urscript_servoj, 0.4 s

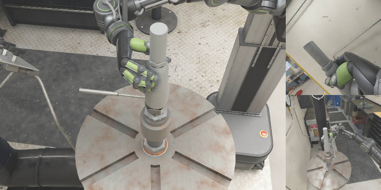R joints 139 38 -51 42 -82 95 171, 518 -449 389, 31 95 -10, 95 -31 0, 45, tips 16 19 114, 25 80 114, 6 79 114, -11 83 112, -28 81 98. Torso joints 794. Camera 911 -417 868, -56 -9 -83, -14 99 -2
servoj([2.4238, 0.6651, -0.8954, 0.7346, -1.4353, 1.6591, 2.9891])
rq_move(118)
set_thumb([0.016, 0.019, 0.114])
set_index([0.025, 0.080, 0.114])
set_middle([0.006, 0.079, 0.114])
set_ring([-0.011, 0.083, 0.112])
set_little([-0.028, 0.081, 0.098])
set_torso([0.794])

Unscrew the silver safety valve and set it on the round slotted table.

servoj([2.4234, 0.6655, -0.8950, 0.7324, -1.4342, 1.6589, 2.9884])
rq_move(87)
set_thumb([0.016, 0.012, 0.113])
set_index([0.025, 0.087, 0.113])
set_middle([0.006, 0.087, 0.114])
set_ring([-0.011, 0.091, 0.112])
set_little([-0.028, 0.087, 0.096])
